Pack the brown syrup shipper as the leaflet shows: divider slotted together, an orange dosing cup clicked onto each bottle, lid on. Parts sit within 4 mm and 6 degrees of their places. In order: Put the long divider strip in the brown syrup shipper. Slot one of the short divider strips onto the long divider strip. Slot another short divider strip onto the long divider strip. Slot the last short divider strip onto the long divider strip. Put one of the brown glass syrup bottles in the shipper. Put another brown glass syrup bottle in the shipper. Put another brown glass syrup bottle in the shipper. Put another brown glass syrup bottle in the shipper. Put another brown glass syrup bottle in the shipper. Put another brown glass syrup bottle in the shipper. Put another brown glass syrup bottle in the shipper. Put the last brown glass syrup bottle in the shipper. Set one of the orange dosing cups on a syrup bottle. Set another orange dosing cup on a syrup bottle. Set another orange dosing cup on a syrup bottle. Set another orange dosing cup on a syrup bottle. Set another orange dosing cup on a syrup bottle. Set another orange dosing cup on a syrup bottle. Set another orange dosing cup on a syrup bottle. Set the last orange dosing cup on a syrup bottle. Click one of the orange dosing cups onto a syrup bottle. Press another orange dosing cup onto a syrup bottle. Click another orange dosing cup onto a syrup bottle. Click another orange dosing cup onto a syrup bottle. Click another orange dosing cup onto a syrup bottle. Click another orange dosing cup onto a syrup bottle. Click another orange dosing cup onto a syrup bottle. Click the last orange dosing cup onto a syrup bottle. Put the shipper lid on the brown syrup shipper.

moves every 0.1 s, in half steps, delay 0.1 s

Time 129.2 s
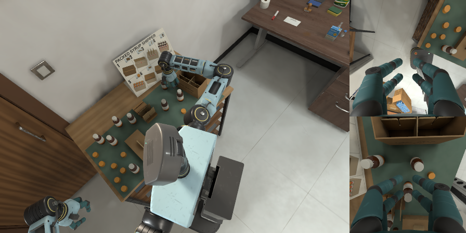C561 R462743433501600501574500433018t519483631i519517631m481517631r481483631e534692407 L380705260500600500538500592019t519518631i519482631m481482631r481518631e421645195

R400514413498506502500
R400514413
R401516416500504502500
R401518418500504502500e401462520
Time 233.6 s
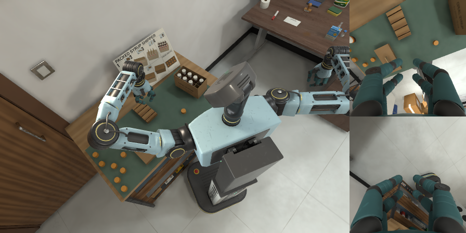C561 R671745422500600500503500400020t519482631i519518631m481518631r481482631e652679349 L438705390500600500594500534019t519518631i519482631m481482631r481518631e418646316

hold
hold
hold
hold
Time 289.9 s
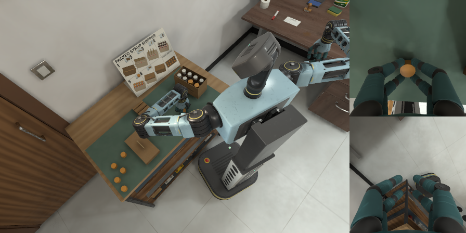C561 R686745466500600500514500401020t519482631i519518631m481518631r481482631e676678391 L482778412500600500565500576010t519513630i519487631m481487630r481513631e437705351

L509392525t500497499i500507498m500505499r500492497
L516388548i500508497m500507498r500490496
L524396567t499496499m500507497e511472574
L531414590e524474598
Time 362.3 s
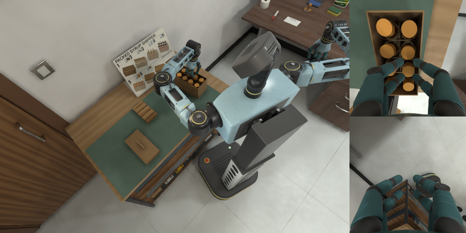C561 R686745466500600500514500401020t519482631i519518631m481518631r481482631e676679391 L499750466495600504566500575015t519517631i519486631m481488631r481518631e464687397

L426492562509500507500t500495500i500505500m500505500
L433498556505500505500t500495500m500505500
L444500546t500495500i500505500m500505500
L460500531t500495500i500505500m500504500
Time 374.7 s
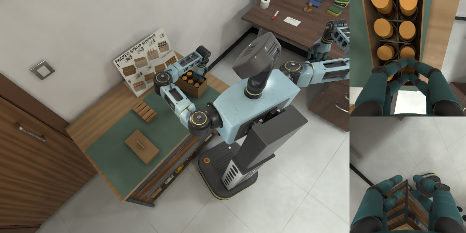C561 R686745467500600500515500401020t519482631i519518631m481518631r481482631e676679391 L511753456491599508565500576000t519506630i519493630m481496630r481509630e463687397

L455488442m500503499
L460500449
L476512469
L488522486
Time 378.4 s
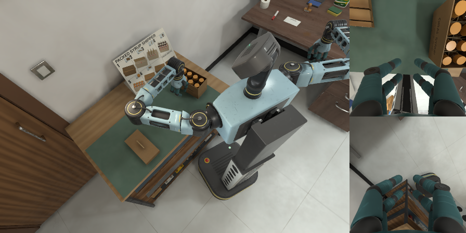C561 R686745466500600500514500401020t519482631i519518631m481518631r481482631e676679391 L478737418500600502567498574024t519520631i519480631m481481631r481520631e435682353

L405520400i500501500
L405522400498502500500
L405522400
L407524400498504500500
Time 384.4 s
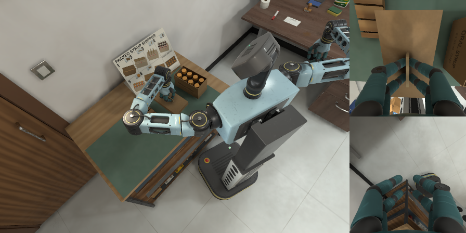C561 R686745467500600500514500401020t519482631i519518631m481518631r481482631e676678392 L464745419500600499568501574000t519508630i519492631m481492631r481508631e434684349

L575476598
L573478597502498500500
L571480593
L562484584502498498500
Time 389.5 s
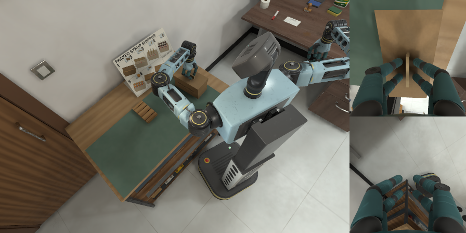C561 R686745467500600500514500401020t519482631i519518631m481518631r481482631e676678391 L497750461499600497566503575020t519518631i519482631m481482631r481518631e461686395

L551438476504500498500t500509500
L577446467504500498500
L589456460
L596464459502500498500
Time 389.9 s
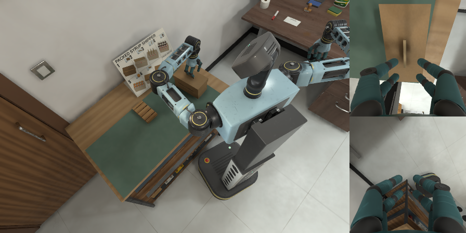C561 R686745466500600500514500401020t519482631i519518631m481518631r481482631e676678391 L506739457499600499566501576039t519527631i519472631m481472631r481527631e462680395

L594468459
L581474463
L564478469
L547484477
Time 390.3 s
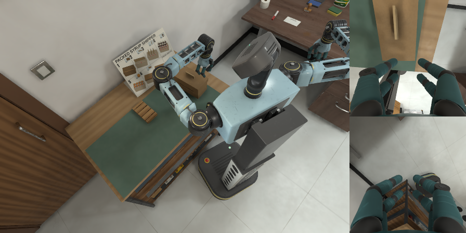C561 R686745467500600500514500401020t519482631i519518631m481518631r481482631e676678391 L521734451500600500565500576039t519528631i519472631m481472631r481528631e465678398

L532490484
L517494490
hold
hold
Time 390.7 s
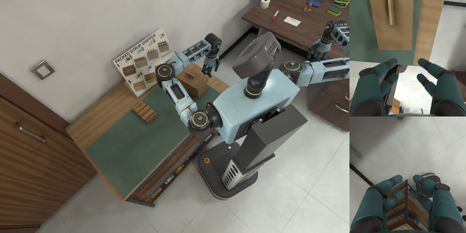C561 R686745466500600500514500401020t519482631i519518631m481518631r481482631e676678391 L528732448500600500566500576039t519528631i519472631m481472631r481528631e468677399

hold
hold
hold
hold
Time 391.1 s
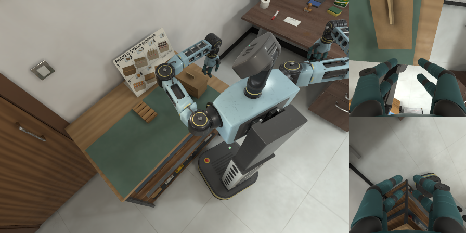C561 R686745466500600500514500401020t519482631i519518631m481518631r481482631e676678391 L528732448500600500566500576039t519528631i519472631m481472631r481528631e468677399

hold
hold
hold
hold
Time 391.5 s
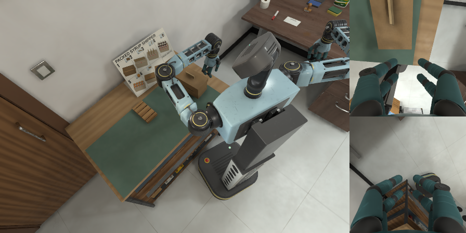C561 R686745466500600500514500401020t519482631i519518631m481518631r481482631e676678391 L528732448500600500566500576039t519528631i519472631m481472631r481528631e468677399

done
